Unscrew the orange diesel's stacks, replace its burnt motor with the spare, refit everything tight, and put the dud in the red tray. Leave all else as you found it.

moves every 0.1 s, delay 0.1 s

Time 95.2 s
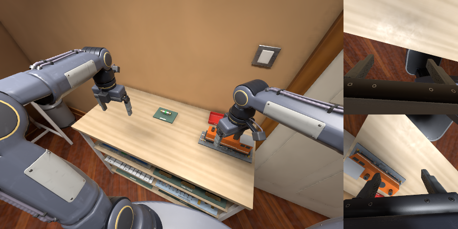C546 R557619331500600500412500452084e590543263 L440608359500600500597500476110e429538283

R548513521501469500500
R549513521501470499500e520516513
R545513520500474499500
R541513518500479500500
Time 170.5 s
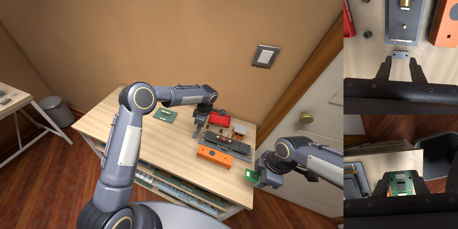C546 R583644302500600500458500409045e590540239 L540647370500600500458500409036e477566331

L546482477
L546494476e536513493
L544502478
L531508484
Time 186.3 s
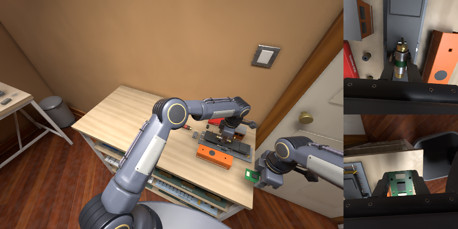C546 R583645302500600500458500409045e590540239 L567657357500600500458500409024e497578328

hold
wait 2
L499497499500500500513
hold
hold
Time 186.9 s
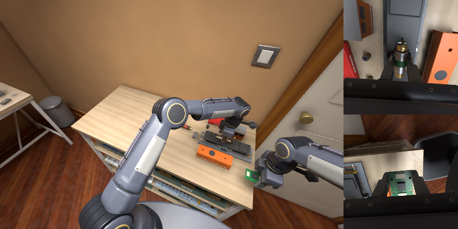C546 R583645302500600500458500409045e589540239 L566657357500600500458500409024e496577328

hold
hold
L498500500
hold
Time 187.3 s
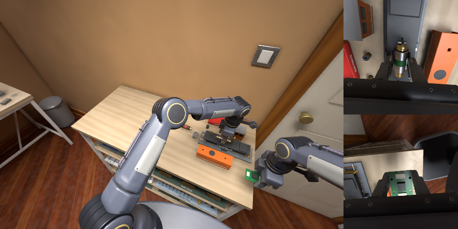C546 R583645302500600500458500409045e589540239 L567656357500600500458500409037e496577328

hold
hold
L499486499
L499472499500499500520
L497463500
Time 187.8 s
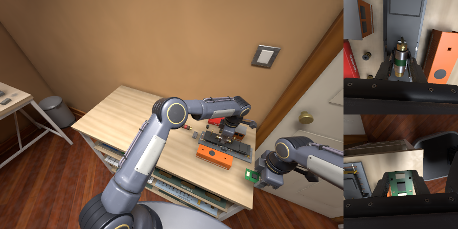C546 R583645302500600500458500409045e589540239 L566653357500600500458500409037e496575327

L492465502500500500500
L477473510
L460483518
L450497523
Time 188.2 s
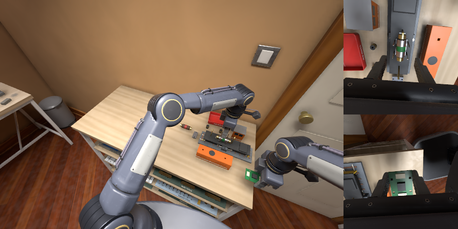C546 R583645302499600500458500409045e589540239 L560640360500600500458500409057e488568327

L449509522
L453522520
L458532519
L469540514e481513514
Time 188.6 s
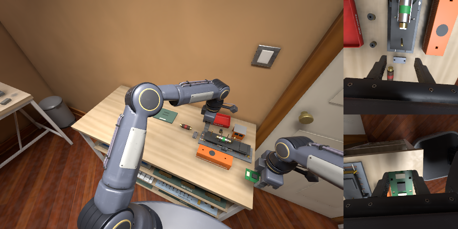C546 R583645302500600500458500409045e590540239 L540646369500600500458500409057e474567332

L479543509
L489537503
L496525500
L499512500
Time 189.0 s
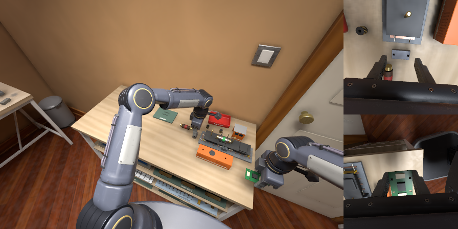C546 R583644302500600500458500409045e589540238 L533662373500600500458500409057e471572336

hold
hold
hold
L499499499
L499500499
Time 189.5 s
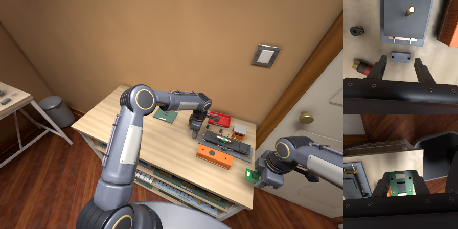C546 R583644302500600500458500409045e589540239 L533664373500600500458500409057e472573336

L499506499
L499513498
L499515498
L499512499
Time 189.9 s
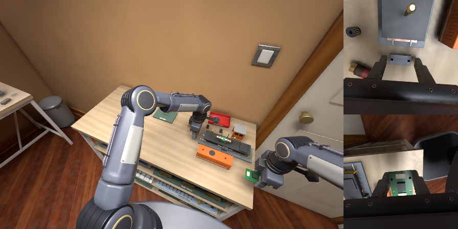C546 R583644302500600500458500409045e589540239 L532669373500600500458500409057e472574337

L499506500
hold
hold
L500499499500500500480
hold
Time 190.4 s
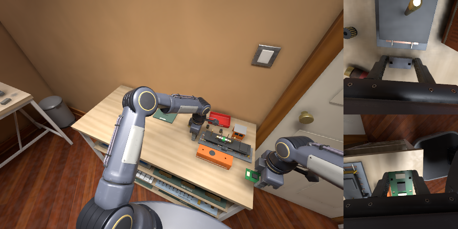C546 R583644302500600500458500409045e589540239 L532670373500600500458500409057e473575337

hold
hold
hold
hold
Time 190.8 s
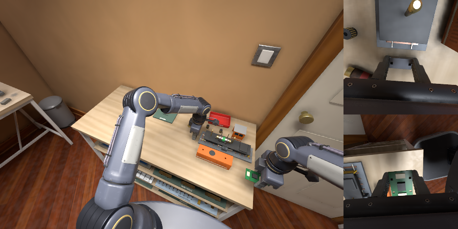C546 R583644302500600500458500409045e589540239 L533670373500600500458500409045e473575337

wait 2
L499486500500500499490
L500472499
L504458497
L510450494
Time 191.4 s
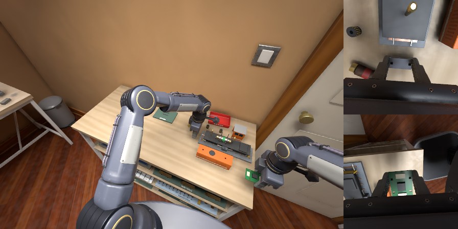C546 R583644302500600500458500409045e589540238 L533663372501600500458500409045e471571335

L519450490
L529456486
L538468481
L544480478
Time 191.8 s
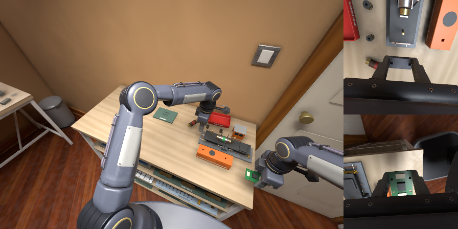C546 R583644302500600500458500409045e589540239 L543643368501600500458500409045e478566330

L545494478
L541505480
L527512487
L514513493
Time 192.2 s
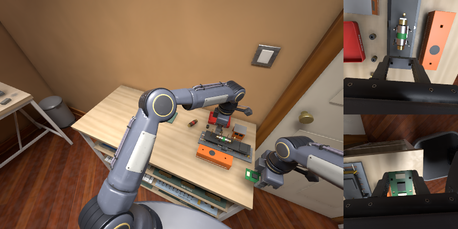C546 R583644302500600500458500409045e589540239 L561642360500600500458500409045e491571327

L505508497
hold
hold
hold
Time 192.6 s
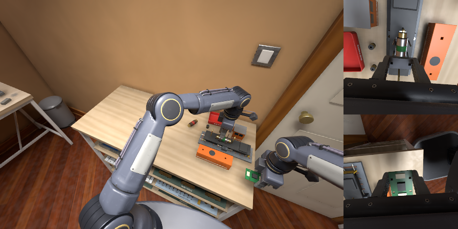C546 R583644302500600500458500409045e589540239 L563645359500600500458500409045e493572327

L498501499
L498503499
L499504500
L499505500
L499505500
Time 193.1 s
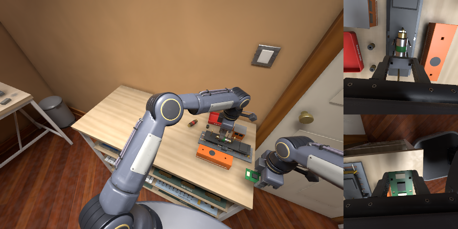C546 R583644302500600500458500409045e589540239 L563647359500600500458500409045e493572327

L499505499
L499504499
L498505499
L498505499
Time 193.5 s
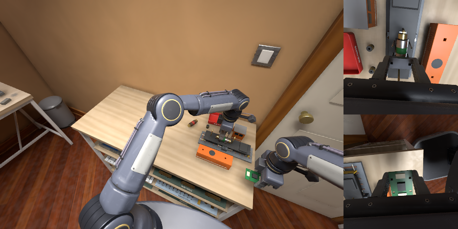C546 R583644302500600500458500409045e589540239 L563649359500600500458500409045e493573328

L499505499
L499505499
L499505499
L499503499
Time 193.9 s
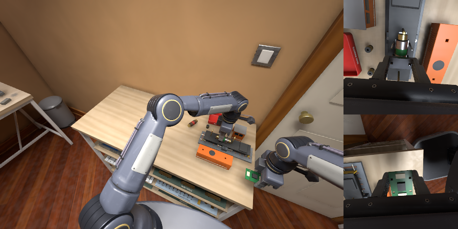C546 R583644302500600500458500409045e589540239 L563652359501600500458500409045e493574328

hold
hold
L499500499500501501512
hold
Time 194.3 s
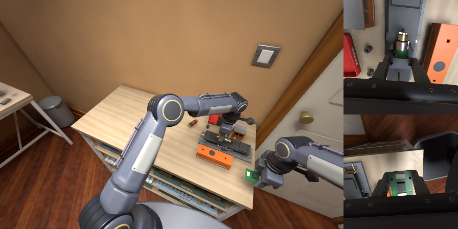C546 R583644302500600500458500409045e589540239 L563653359500600500458500409045e494574328

L499500499500500500500
hold
hold
hold
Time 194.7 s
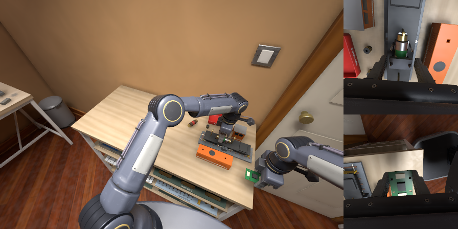C546 R583644302500600500458500409045e589540239 L563653359500600500458500409057e494574328

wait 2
L499487500
R498498501 L498475500e496494499
R496495509 L494471499
R494492520 L486477498
